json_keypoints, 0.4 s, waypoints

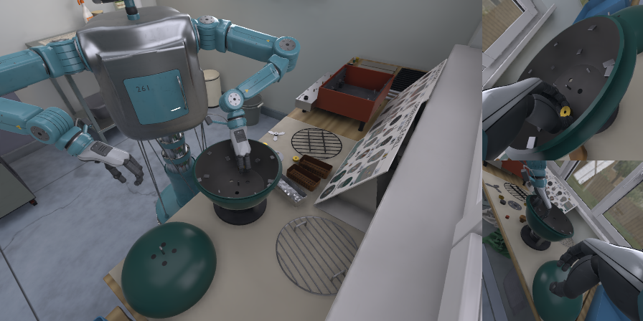R 479 -139 1002, 6 8 -99, 54 84 10, 33, tips 15 23 124, 23 71 125, 7 71 125. L 465 199 902, 0 0 -100, -100 2 0, 17, tips 16 -33 124, 24 -66 125, 6 -64 125. Base. Camera 1033 8 1492, -69 23 -68, 36 93 -5
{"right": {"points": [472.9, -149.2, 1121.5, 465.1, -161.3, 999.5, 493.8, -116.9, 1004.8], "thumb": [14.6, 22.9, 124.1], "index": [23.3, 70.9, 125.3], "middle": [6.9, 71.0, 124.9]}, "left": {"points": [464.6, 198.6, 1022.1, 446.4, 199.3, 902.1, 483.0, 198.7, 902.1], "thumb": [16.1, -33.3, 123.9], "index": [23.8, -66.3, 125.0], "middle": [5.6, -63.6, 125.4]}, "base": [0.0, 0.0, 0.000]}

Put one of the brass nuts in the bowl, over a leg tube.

{"right": {"points": [472.6, -149.2, 1121.9, 465.0, -161.2, 999.9, 493.5, -117.1, 1005.2], "thumb": [14.7, 22.8, 124.1], "index": [23.3, 71.2, 125.3], "middle": [6.9, 71.1, 124.8]}, "left": {"points": [463.9, 200.6, 1021.1, 455.2, 208.6, 901.2, 471.4, 194.0, 901.0], "thumb": [16.0, -49.7, 118.0], "index": [22.2, -55.8, 121.8], "middle": [5.6, -53.4, 121.3]}, "base": [-0.1, 0.0, 0.000]}
